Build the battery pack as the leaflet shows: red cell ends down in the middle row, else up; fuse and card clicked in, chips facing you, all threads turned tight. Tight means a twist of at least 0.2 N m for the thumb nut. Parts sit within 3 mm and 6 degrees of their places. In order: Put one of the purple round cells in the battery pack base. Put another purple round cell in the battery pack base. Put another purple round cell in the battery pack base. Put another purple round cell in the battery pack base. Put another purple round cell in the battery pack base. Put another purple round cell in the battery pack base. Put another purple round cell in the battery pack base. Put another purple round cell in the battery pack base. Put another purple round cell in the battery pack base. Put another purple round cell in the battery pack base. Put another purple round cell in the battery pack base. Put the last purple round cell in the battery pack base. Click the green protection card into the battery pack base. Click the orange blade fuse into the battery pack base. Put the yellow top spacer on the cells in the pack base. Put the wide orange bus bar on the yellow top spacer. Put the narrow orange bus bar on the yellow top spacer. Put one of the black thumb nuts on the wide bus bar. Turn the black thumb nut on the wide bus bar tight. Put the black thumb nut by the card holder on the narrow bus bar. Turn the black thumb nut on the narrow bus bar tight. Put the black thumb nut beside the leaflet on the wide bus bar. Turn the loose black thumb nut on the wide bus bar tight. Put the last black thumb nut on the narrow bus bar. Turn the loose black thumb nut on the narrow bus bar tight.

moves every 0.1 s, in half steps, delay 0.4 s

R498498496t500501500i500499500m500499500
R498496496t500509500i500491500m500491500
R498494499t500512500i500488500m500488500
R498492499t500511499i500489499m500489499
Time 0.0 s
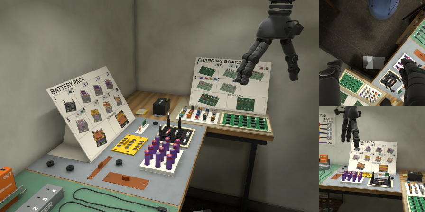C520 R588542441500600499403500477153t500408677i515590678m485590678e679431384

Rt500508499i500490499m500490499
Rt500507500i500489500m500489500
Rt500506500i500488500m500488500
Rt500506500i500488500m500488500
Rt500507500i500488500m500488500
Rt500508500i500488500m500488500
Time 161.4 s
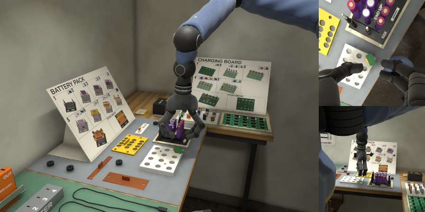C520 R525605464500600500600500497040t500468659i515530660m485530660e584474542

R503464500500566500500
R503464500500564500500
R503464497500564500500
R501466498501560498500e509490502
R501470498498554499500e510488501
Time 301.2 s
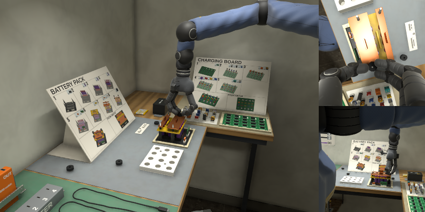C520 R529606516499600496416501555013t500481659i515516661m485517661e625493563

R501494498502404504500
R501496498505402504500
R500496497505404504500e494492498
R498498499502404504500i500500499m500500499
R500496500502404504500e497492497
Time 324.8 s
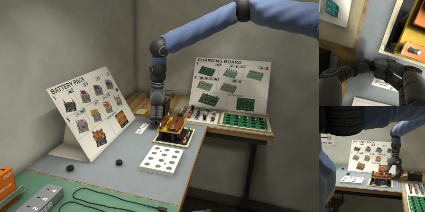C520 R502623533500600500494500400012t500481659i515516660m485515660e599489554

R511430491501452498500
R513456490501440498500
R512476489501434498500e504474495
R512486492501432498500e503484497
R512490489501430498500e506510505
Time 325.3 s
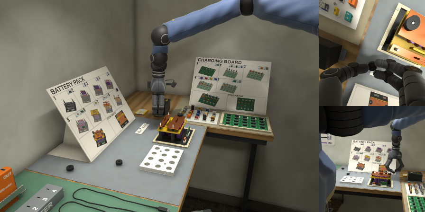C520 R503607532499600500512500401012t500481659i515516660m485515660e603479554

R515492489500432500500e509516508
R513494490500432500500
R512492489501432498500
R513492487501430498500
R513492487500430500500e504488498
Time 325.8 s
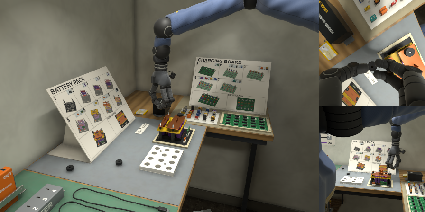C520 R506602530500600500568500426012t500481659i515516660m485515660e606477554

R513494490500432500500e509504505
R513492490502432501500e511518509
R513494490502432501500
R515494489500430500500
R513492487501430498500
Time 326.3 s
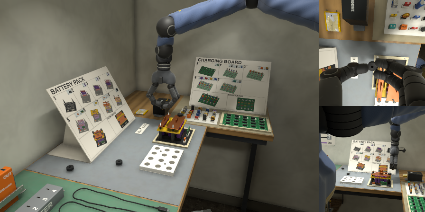C520 R509601528500600500598500482012t500481659i515516660m485515660e608474554

R513492487501430498500e504486498
R512492489500432500500e504486498
R513492490500432500500e509504505
R513494490500432500500e511520509
R515494489500430500500
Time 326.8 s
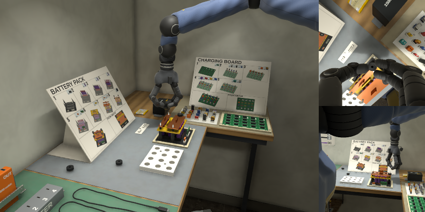C520 R513600526500600500589500545012t500481659i515516660m485515660e610473555

R515494489500430500500
R512492489502432501500
R512492489503432500500
R512494489501434498500e501488498
R512496489500438500500e501492498
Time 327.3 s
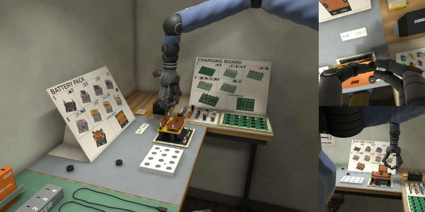C520 R516599523500600500545500589012t500481659i515516660m485515660e613474556

R509502492500452500500e504496501
R507512495500470500500
R504512495500486500500
hold
hold
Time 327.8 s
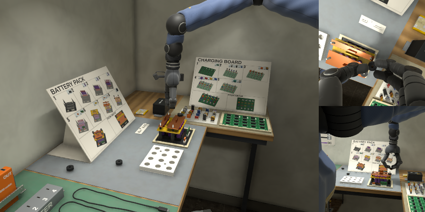C520 R519598521500600500486500599012t500481659i515516660m485515660e614471556

hold
hold
R501498498
hold
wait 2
R498496496
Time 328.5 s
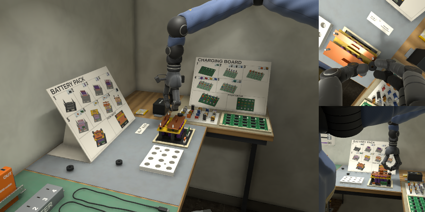C520 R519601521500600500477500597012t500481659i515516660m485515660e614472556

R495498496
R491498495
R491498495
R491498495
R493498496
R494500498
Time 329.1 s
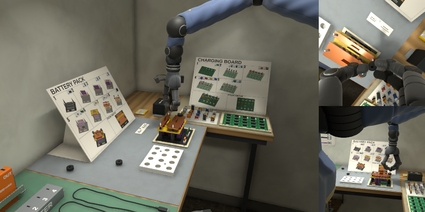C520 R518601521500600500477500597012t500481659i515516660m485515660e613472555

R497500497
R500500497
R500500497t500505497i500497499m500495497
R500500497
R500500497
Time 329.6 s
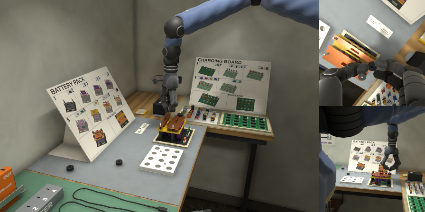C520 R516602520500600500477500597012t500481659i515516660m485515660e610472555

R503502497
R503506497t500504497i500498499m500497498
R501508498
R500510497e495518503
R500506497e496522505
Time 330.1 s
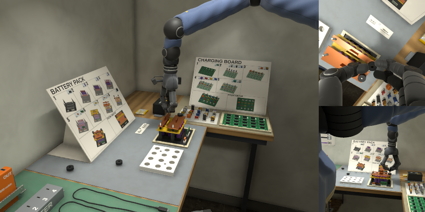C520 R516603520500600500477500597012t500481659i515516660m485515660e610472555

R501502498
R501496498m500496499e498498499
Re497496497
hold
Ri500497499
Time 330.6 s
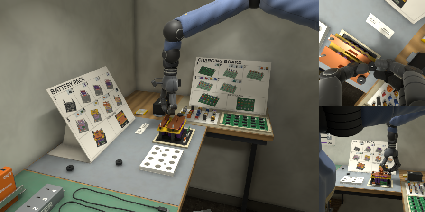C520 R516605520500600500477500597012t500481658i515516660m485515659e609475555

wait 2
R501496498500514500500t500504498
R501496498500532500500
R501496498500556500500
R501496498500576500500
R501498498500590500500t500505498m500496498e499518504
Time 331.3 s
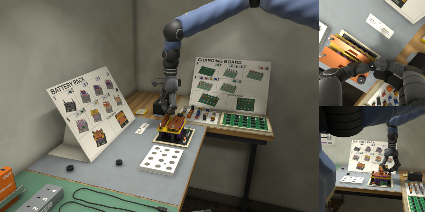C520 R516605520500600500478500598012t500481658i515516660m485515660e609474555

R500498497500594500500t500506497i500496498
R500498497500596500500
R500498500499598502500e503520505
R500498500499598502500
R500498500500598500500
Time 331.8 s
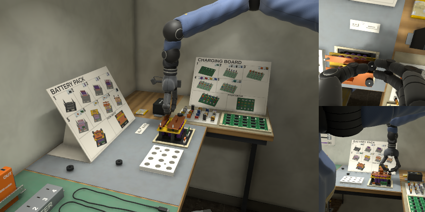C520 R516605520500600500540500592012t500481658i515515660m485514660e610478556

R500498500500598500500e496520502
R500498500500598500500
R500498500500598500500e502516504
R500498500499598502500
R500498500499598502500
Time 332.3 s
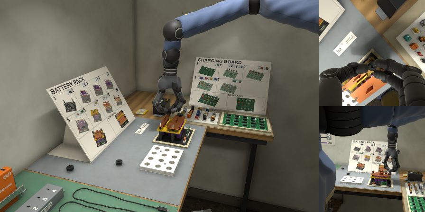C520 R515605520500600500597500525012t500481658i515515660m485515660e611482557

R500498500500596500500e500514503
R500498500500596500500
R500498500500598500500
R503498500499600502500e505516504
R503498500499598502500
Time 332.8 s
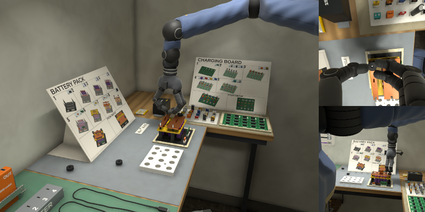C520 R515605521499600500579500439012t500481658i515516660m485515660e611486558

R501498498497596500500
R501498498498598499500e500514503
R501498498500598500500
R501498498500596500500
R501498498500598500500e505510504
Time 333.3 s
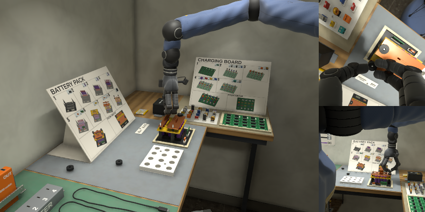C520 R515605521499600500502500400012t500482658i515516660m485515660e612490559

R501498498500598500500
R501498498500598500500
R501498498499598502500e503514503
R501498498499598502500
R501498498499598502500
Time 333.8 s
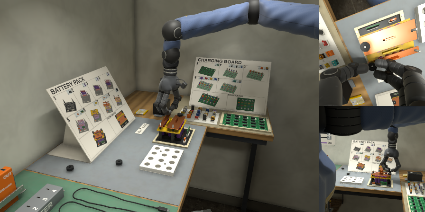C520 R516605521500600500422500437012t500482658i515516660m485515660e612492560

R501498498500596500500e503510503
R501498498500594500500e498494499
R501498498500582500500e494474495
R500498500499560502500e495462493
R500498500500530500500
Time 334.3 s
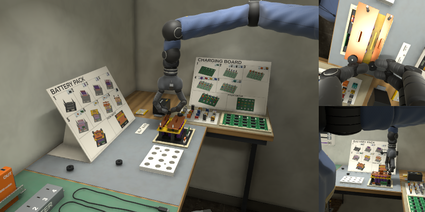C520 R516605520500600500403499522012t500481658i515516661m485515660e613495560

hold
R501498498500500500500
hold
R501496498500500500500
hold
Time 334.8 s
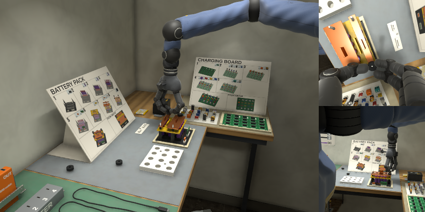C520 R516605520500600501428500569012t500481658i515515660m485515660e612489559

hold
hold
R501496498500500500500
hold
hold
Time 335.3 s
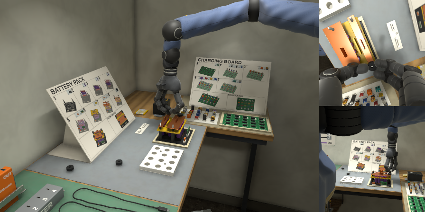C520 R516605520500600500429500570012t500481658i515515660m485515660e612489559

hold
R501498498500490500500t500504498i500497498
R501498498500480500500t500501499i500499499m500499499
R501498498500462500500t500499500i500501500m500501500
R501496498502444501500t500498500i500502500m500503500
R501494498502424501500t500496500i500504500m500504500e501488498
R501494498500408500500
R500494497500402500500t500499500i500503500m500503500
R501496498502402501500t500501500e495490496
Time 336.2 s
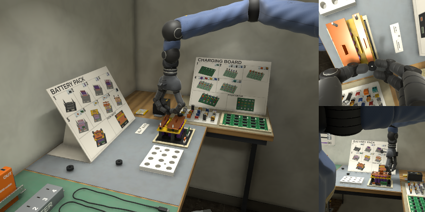C520 R516605521500600500416500554013t500480658i515516660m485515660e612489559

R501496498502400501500
R500496497502400501500
R500496497501402498500e491488495
R498496499501400498500
R500496497502400501500e494488495
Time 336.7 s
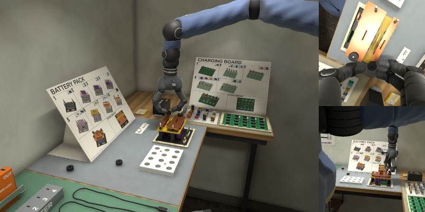C520 R516605521500600500404499472020t500478658i515520660m485519660e612485559

R501498498502400501500
R501496498502400501500e498486496
R501496498500400500500
R500496497502400501500e494486495
R498496496502400501500
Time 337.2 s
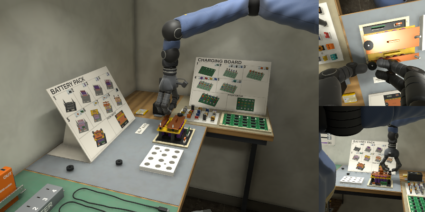C520 R515605521500600500465500407019t500478658i515520660m485520660e611481557

R501496496502402501500
R501498496502402501500e497486495
R500496497502400501500
R501496496502400501500
R503496497500402500500e492486494
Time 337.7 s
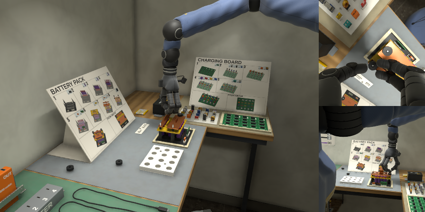C520 R515604521500600499553500415019t500478658i515520660m485520660e610477556

R503496497502402501500
R500496497502402501500e492480491
R501498496502400501500
R501496496502402501500
R504496495502402501500e494482492
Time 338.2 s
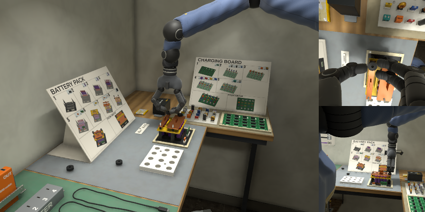C520 R515604521500600499600500491019t500478658i515520660m485520660e609472554

R503496497502400501500
R503496497502400501500e492480491
R503500497502400501500
R503500497502402501500e492482491
R503500497500406500500e497496497
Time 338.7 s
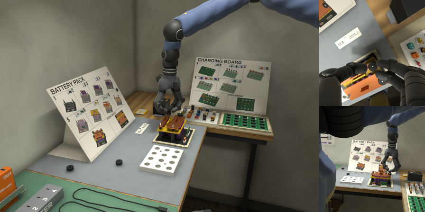C520 R515604520499600499567501574019t500478658i515520660m485520660e607466552

R503498497500418500500e508530515
R503498500502440501500e515546523
R503498500502470501500
R503498497500492500500
hold
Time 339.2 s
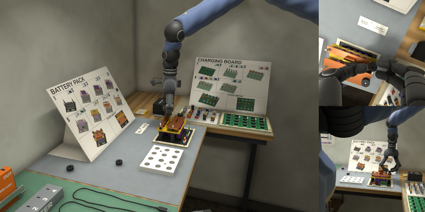C520 R515605520500600499485501599019t500478658i515520660m485520660e607465551

hold
R500496497500508500500t500505500i500495499m500495500e501518506
R501496498500518500500e505526509
R503498500500536500500t500505500i500495500m500499500
R501498498500554500500t500499500i500495500m500502500
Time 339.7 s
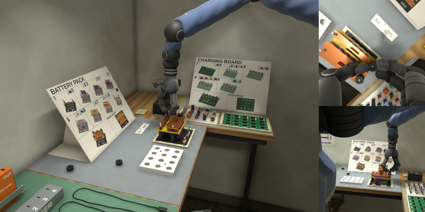C520 R516605520500600499465501594019t500478658i515520660m485520660e608468552

R500498497498576499500t500500499i500500499m500499499
R498498499498590499500t500502498i500499498m500496498e502520507
R500498497498598499500t500504498i500498498m500494498
R500498497498600499500t500505498i500497499
R501498498498600499500m500494498e501522506
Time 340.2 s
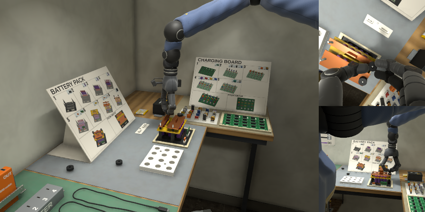C520 R515605520499600499497501600013t500481659i515515661m485518660e609473555

R501498498498600499500
R501498498498598499500
R501498498498598499500e503520505
R501498498500598497500
R501498498500600497500
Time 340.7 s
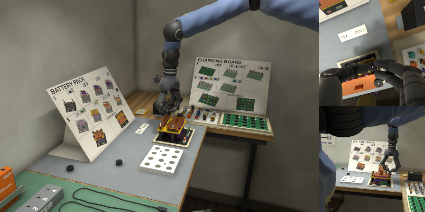C520 R515605520499600498577502564013t500481658i515515659m485517660e610478556

R501498498498600499500e503518505
R501498498498600499500
R501498498498600499500
R501498498498600499500e502520504
R501498498498598499500
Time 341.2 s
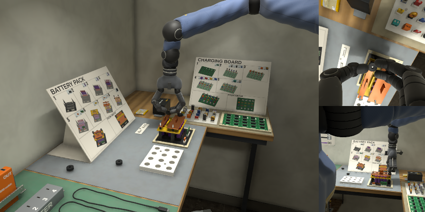C520 R515605521500600498597500477013t500481658i515515659m485517661e612482558

R501498498498598499500
R501498498498600499500e500518503
R501500498498598499500
R500498497498600499500
R501498498498598499500e503514503
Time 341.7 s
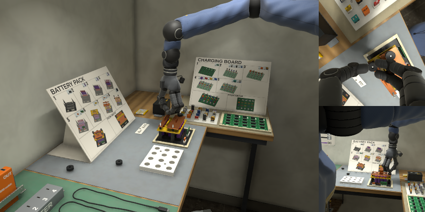C520 R516605521499600498541499409013t500482658i515515660m485518661e613487559

R501500498498598499500
R501498498500598497500m500493496
R501498498498596499500e499514502
R500500497498596499500
R501498498498594499500
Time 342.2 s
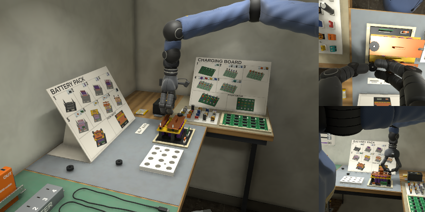C520 R516605521499600498461498408013t500482658i515515660m485518661e614489560

R500498500498594499500e503512503
R500498500498594499500
R500498500498596499500
R501498498498594499500e502508501
R501500498500586500500e494480495
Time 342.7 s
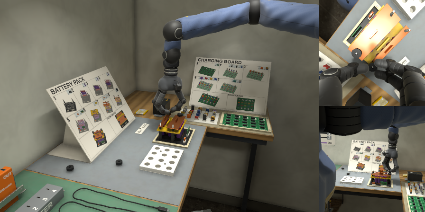C520 R516605520499600498404499472013t500482658i515515660m485517661e614493560

R501498498500572500500e492472494
R501498498500542500500
R503498500500516500500
hold
hold
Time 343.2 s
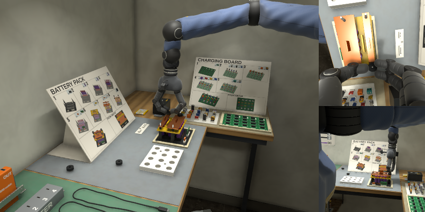C520 R516605520499600499419500559013t500481658i515515660m485517660e613491560

R501496498500500500500
hold
hold
hold
hold
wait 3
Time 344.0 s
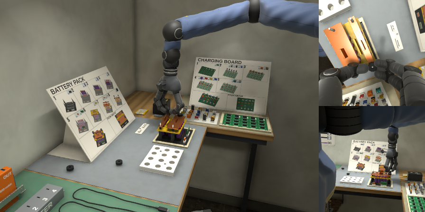C520 R516605520499600498428501570013t500481658i515515660m485517660e613490560

Rt500504499i500497498
R503498497500492500500t500502499i500499499m500497498
R503498497500480500500t500499500i500501500m500501500
R504498498502462501500t500498500i500502500m500502500
R503498500502444501500t500496500i500503500m500503500
R501496498502426501500t500498500m500503500e498492499
R501494498502414501500
R501492498502406501500i500502500e501486498
R503496500502404501500e501488498
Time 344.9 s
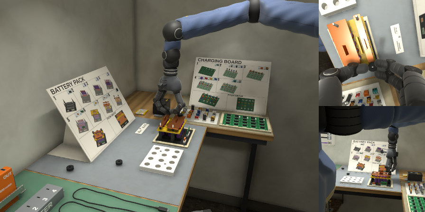C520 R516605520499600498415500553015t500480658i515517660m485518660e613490560

R500496500502404501500
R498496499502406501500
R500498497502406501500e498490499
R501498498500404503500
R501496498502402501500e495486496
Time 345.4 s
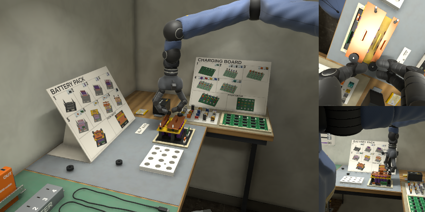C520 R516605521499600498403499474019t500478658i515519660m485521660e613486559

R498496499502402501500
R497496497503400503500e495486496
R500496497502400504500
R500496497500400503500e494488495
R500496497502402501500
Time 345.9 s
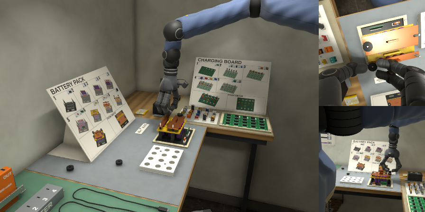C520 R516605521500600498459498409019t500478658i515520660m485521660e612483558

R500496497503402503500e494484495
R501496496502400504500
R501496496500400503500e492488494
R501498496502400501500
R500496497503402503500e492484494
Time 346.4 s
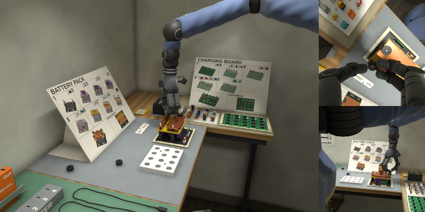C520 R515605521499600497540498408019t500478658i515520660m485521660e611480557

R501496496502402504500
R501496496502402504500e495484493
R503498497502402504500
R501496496500400503500e494482492
R504496495502402501500
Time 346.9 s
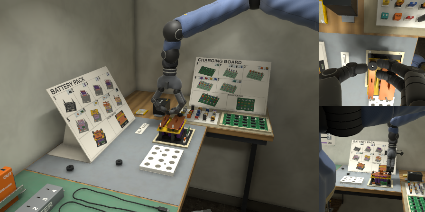C520 R515605520499600498599500486019t500478658i515520660m485521660e610474555

R501496496502402504500
R504498495502402504500e494482492
R503496497502402504500
R503496497503400503500
R504500498503402503500
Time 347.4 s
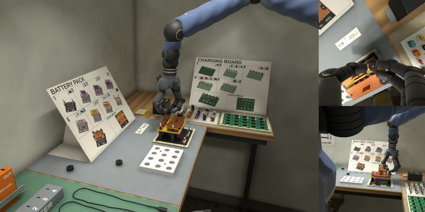C520 R515605520499600497571503570019t500478658i515520660m485521660e609469553

R503498497500416503500e506516508
R504498498500432503500e515544520
R504500501502460501500
R501498498e501518506
hold
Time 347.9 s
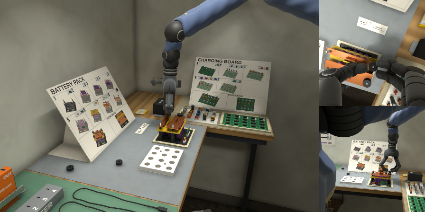C520 R515605520499600497497503600019t500478658i515520660m485521660e607464551

hold
R501496498500508500500t500505500i500495500m500495499e499516504
R501496498498518499500e505522509
R501498498498536499500t500505500m500495500
R500498497498554499500t500500501i500500501m500495500
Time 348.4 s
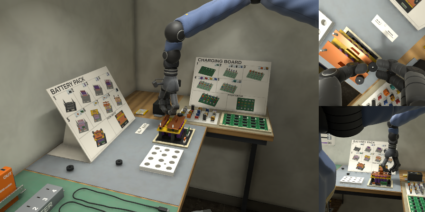C520 R516605520499600497465502594019t500478658i515520660m485521660e609470554

R500498497500576497500t500500499i500499499m500499499
R500498497500592497500t500502498i500497498m500497498
R500498497498600496500t500504497i500496498m500496497e502522507
R500498497497598497500
R500498497500600497500t500505498m500495498e499520504
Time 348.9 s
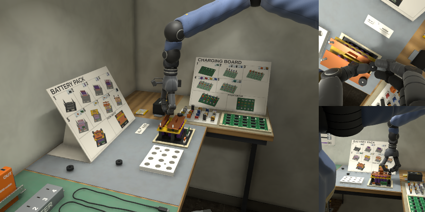C520 R516605520499600496496503600012t500482659i515516660m485517661e610474555

R501498498500600497500
R501498498498600496500e503518505
R501498498497600497500i500496498m500495497
R501498498497600497500
R501498498498598496500e499520504
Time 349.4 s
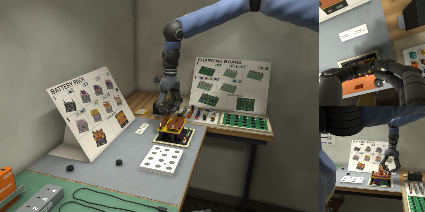C520 R515605520499600497577503564012t500482658i515516660m485517660e611479557

R501498498498598496500
R503498497500600497500e500516503
R503498497500600497500
R503498497498598496500
R503498497497598497500e500520503
